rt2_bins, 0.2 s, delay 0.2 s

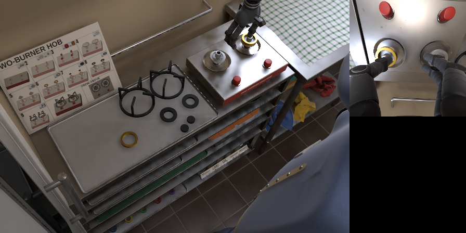R 650 -528 162, 1 0 -100, 20 98 0, 77, tips 0 -51 177, 15 49 178, -15 49 178. Base. Camera 143 457 1229, 34 -40 -85, -71 -70 4

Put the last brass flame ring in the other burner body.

0 130 165 129 128 128 128 125 128 128 128 128 128 128 128 128 128 128 128 128
